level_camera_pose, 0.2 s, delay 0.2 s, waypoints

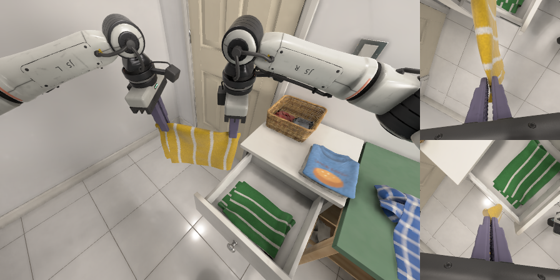R 72 322 353, 6 98 17, -15 17 -97, 3. L -146 322 387, 7 98 17, -15 18 -97, 8. Base. Head 0 45. Camera 1334, 0 71 71, 100 0 0
R518581338506598517485517403003 L464581347507598517485518403008 B500500500 E500500

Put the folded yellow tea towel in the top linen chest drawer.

R518580338506598517486518403000 L464581347507598517486518403008 B500500363 E500495
